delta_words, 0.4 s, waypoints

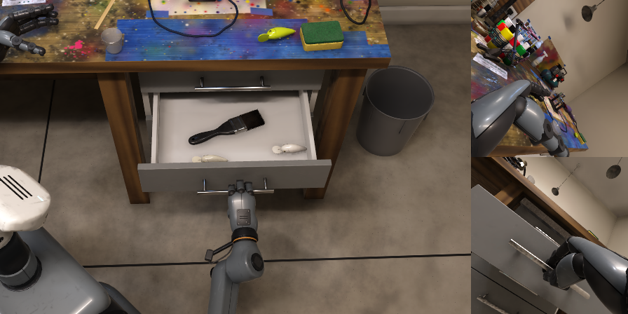R 42 1334 731, -4 58 82, -2 -82 58, 0, tips 16 42 123, 24 52 124, 6 50 123, -13 52 121. L -391 952 917, 100 -4 -1, -1 1 -100, 96, tips 17 13 122, 29 -106 124, 6 -107 125, -18 -107 121. Camera 1354, 3 85 53, 100 -3 0

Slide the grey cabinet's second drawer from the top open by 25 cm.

R right 3 up 3 near 8 tipaway 0t504526487i499484493m500496498r500496498 L right 0
